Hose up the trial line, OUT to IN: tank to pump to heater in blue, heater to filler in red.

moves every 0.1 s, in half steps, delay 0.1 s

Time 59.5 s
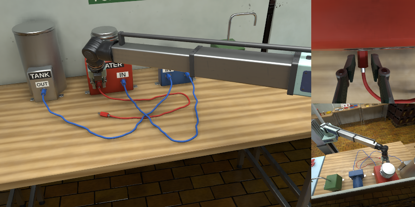C532 R436657541489589545598501522037e464605505

R500502500
R502488489
R507464471500496500500
R513446453500484500500
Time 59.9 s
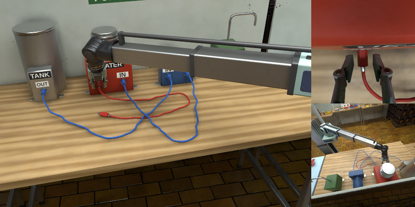C532 R436657541489589545598501522036e464605504

R521446441500470500500
R524458438500458500500
R525472439500452500500
R525484442500448500500
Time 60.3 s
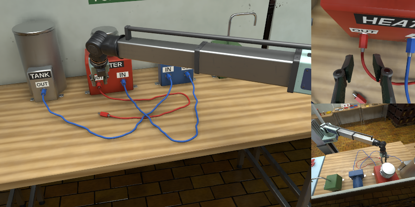C532 R439648531482589542593500538036e471598497

R527492446500448500500
R526496451500448500500
R526500453500450500500
R524502452500450500500
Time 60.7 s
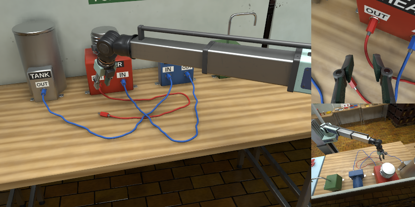C532 R444647523471589535577500563036e482596492

R524504452500448500500
R526506451500448500500
R529508450499448499500
R530512449500448500500
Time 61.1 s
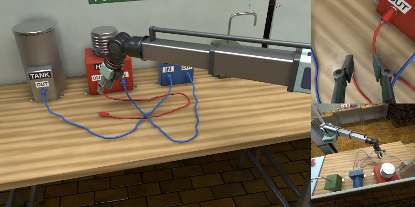C532 R448648514462589525555500583036e491596489

R531516445500448500500
R530528446500452500500
R527540452500458500500
R521542465499468499500
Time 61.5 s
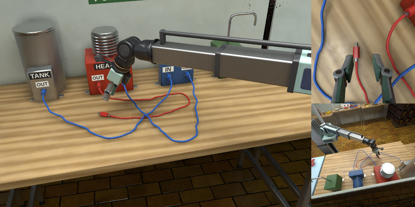C532 R453651506456589514530500596036e499598487

R512528481
hold
R501504499500498500500
hold
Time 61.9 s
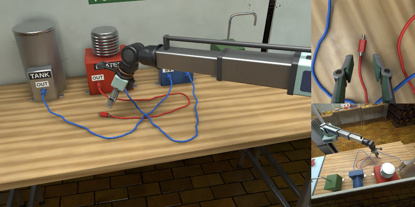C532 R455655502455589508519500598036e503603486

hold
R487520499500514500500
R474540498500528500500
R465558500500532500500
R463560502500526500500
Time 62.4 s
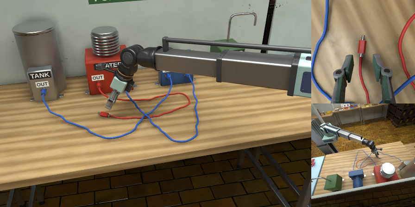C532 R454658502456589511525500597036e501605485

R472552501
R479544502
R489528503500502500500
R494516503
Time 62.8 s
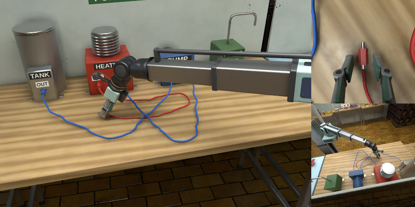C532 R448667502458589516535500594036e495613483

hold
hold
R500502500500500500464
hold
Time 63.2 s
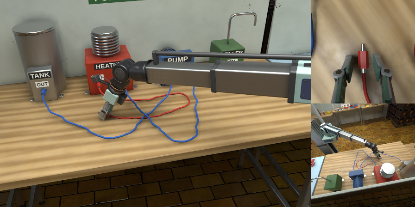C532 R448669503458589516536500593036e494615483

hold
hold
hold
hold
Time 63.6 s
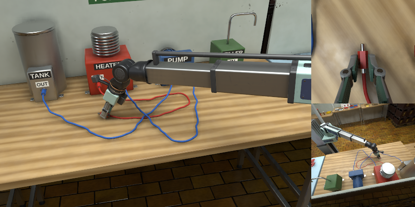C532 R448669503458589516536500593018e494615483

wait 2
R467488497
R433478494
R396464490
R380454489
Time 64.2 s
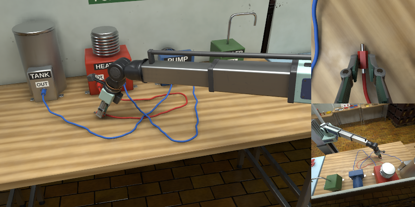C532 R442667502458589516536500593018e490614483

R376434488500502500500
R382418490500504500500
R398400491500506500500
R416384492501508501500
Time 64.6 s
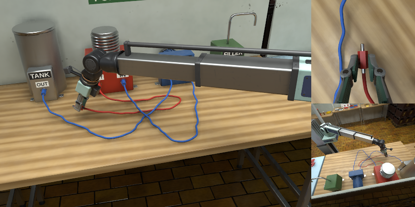C532 R422656500458589517537500593018e471606482

R440370495501510501500
R462360498500512503500
R480354498499512501500
R494352500500512500500
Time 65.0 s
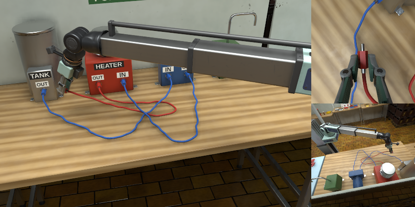C532 R412635499459589519542500591018e459588480

R509354502500512500500
R524356506500512500500
R552368512500512500500
R576382517500512500500
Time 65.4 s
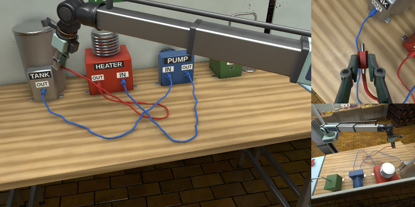C532 R413611500460589522548500588018e459566479

R604410522500514500500
R616436524500514500500
R590466519
hold
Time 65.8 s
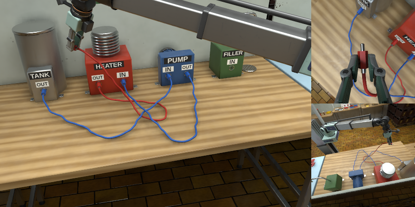C532 R430596503461589525555500584018e472551480

hold
R500500500
hold
hold
R546498509499504499500
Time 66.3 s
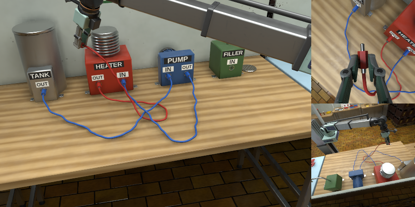C532 R434595504462589525556500583018e478550480

R593496519499510499500
R634496527500514500500
R647498531500516500500
R646500529501516499500
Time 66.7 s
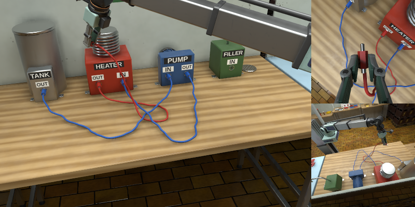C532 R445595507463589527559501581018e488549482

R645500531500516497500
R646500532500516497500
R646500532500518500500
R646500532500518500500
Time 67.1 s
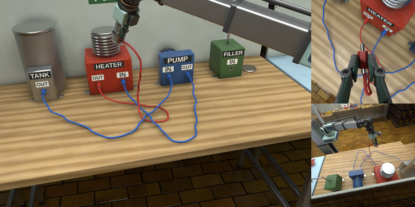C532 R469595512466589530566500575018e510550484

R645498531500518500500
R645500531500518500500
R645500531501518499500
R646500529500518497500
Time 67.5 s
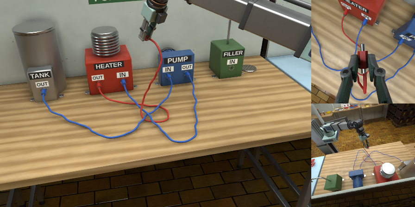C532 R493594518469589533573501568018e532550486

R646498529500518497500
R645498531499518499500
R645500531500516500500
R645500531500516500500
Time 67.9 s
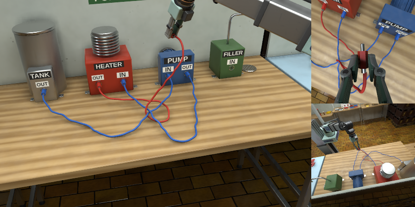C532 R517594523473589536580500560018e552550487

R646500529501516499500
R647498531501518499500
R647498531501518499500
R646498532499516499500
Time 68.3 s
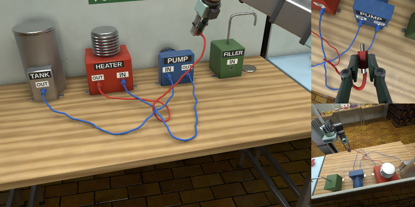C532 R541594528476589539585500552018e572551489

R645500531499516499500
R645500531499514499500
R646500529501514499500
R645506531501514499500
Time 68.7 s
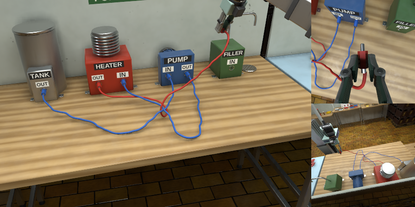C532 R566594533479589540590501544018e592552492

R642518534501514499500
R629542539500514497500
R614566541499514499500
R586596542499512499500
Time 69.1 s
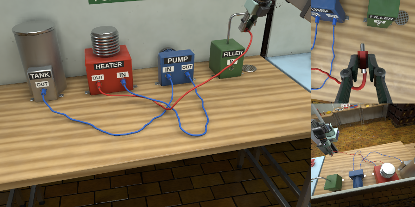C532 R589597539483589542593501537018e611554494

R554618541501512499500
R523632540501512499500
R499638537501512499500
R486640536500512500500
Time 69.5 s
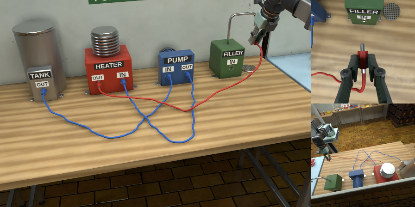C532 R600615546486589543595500530018e618569499

R478640537500510500500
R477634541500510500500
R477624544500510500500
R479608551
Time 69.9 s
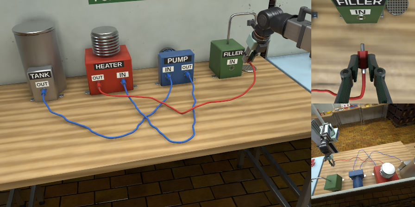C532 R597638552489589544597500524018e615588505

R480590552
R483568555
R486550552
R491528537
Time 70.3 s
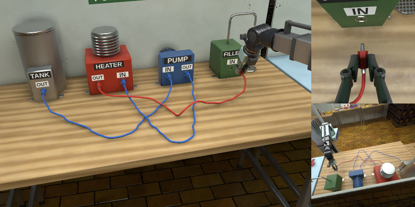C532 R594654561490589545598500521018e610602513

R495514520
hold
hold
hold
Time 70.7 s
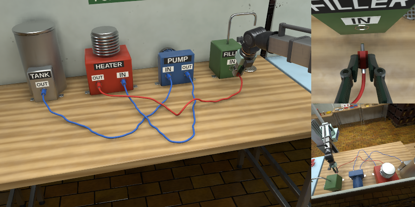C532 R593658566490589545598500521018e609605518

R497498519
R493498537499500499500
R492500544
R494500540
R494500530
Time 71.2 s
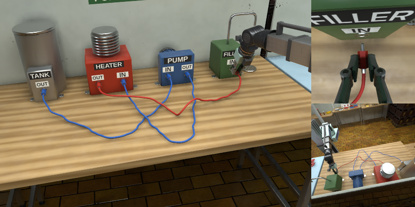C532 R592658570491589544598500521018e608604522

R496500526
R494500524
R496500526
R494502527
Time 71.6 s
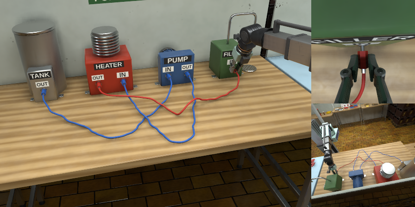C532 R591658574491589544598500521018e607604527

R494502527
R493502532
R493502534
hold
